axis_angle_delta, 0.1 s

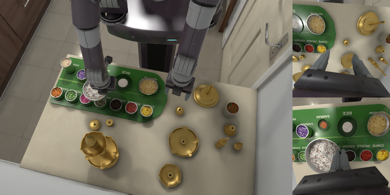R 346 -191 124, -20 -1 -98, -1 100 -1, 4. L 377 103 196, 0 1 -100, 25 97 1, 70. Base. Camera 754 23 1007, -40 -5 -92, -9 100 -1

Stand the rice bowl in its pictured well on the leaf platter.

right position: -2.7 3.7 -0.9; rotation: 0.05 0.01 -1.00 10.6; gripper: 0.0
left position: 0.0 0.0 0.0
base: 0.0 0.0 0.0
